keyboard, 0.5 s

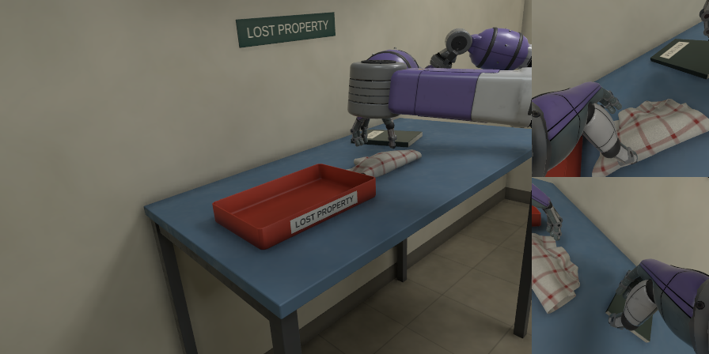R 453 251 1193, -3 100 -4, -85 0 53, 38, tips 15 20 124, 21 73 125, 4 73 125, -12 73 122. L 282 294 1030, 11 99 9, 62 0 -79, 80, tips 15 1 124, 21 -94 125, 4 -95 125, -13 -95 122. Base. Camera 381, -4 33 94, 99 12 0

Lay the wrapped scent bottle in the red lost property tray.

R> d34 r10 w3 i2 q7 l1 L> d1 f1
